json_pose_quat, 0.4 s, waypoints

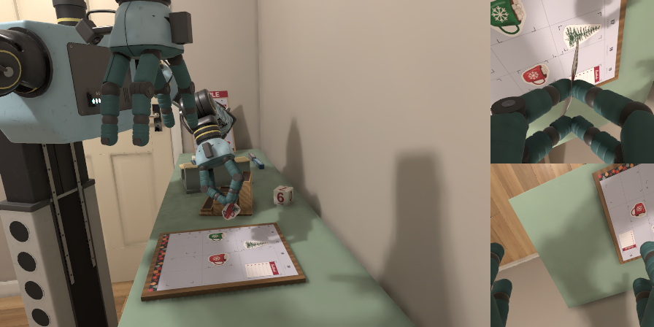R 400 -282 322, 0 0 -100, 0 100 0, 112, tips 19 -66 131, 19 66 131, -19 66 131, -19 -66 131. L 407 -34 127, 38 -31 -87, 93 17 34, 0, tips 18 5 130, 19 -6 131, -19 -6 129, -19 5 129. Base. Camera 597 -616 367, -24 94 -26, 97 24 -3
{"right": {"position": [0.400, -0.282, 0.322], "rotation": [0.001, 0.000, -1.000, 0.000], "gripper": 0.112, "thumb": [0.019, -0.066, 0.131], "index": [0.019, 0.066, 0.131], "middle": [-0.019, 0.066, 0.131], "ring": [-0.019, -0.066, 0.131]}, "left": {"position": [0.407, -0.034, 0.127], "rotation": [0.251, 0.643, 0.723, 0.010], "gripper": 0.000, "thumb": [0.018, 0.005, 0.130], "index": [0.019, -0.006, 0.131], "middle": [-0.019, -0.006, 0.129], "ring": [-0.019, 0.005, 0.129]}, "base": [0.000, 0.000, 0.000]}

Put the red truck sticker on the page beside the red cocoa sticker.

{"right": {"position": [0.400, -0.283, 0.322], "rotation": [0.000, 0.000, -1.000, 0.000]}, "left": {"position": [0.368, -0.120, 0.071], "rotation": [0.248, 0.579, 0.776, 0.035], "thumb": [0.018, -0.002, 0.126], "index": [0.019, 0.012, 0.121], "middle": [-0.019, 0.006, 0.124], "ring": [-0.019, -0.006, 0.124]}}
